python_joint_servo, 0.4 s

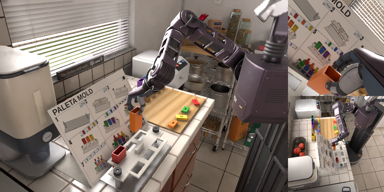R joints 123 3 -123 97 87 -74 120, 513 28 186, -1 0 -100, 86 -51 -1, 21, tips 14 22 104, 21 56 105, 6 56 105, -8 35 47, -18 35 43. Torso joints 729. Base. Camera 473 739 643, 2 -88 -48, -100 -4 3
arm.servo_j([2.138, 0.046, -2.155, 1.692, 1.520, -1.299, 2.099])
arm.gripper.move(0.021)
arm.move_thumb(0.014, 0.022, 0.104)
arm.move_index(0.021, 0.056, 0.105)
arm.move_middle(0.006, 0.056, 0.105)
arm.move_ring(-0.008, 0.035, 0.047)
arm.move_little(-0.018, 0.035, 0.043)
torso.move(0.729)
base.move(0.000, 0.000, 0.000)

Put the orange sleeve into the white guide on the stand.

arm.servo_j([1.947, -0.093, -2.044, 1.444, 1.427, -1.405, 2.058])
arm.gripper.move(0.006)
arm.move_thumb(0.016, 0.043, 0.097)
arm.move_index(0.019, 0.046, 0.102)
arm.move_middle(0.005, 0.045, 0.101)
arm.move_ring(-0.009, 0.035, 0.047)
torso.move(0.728)
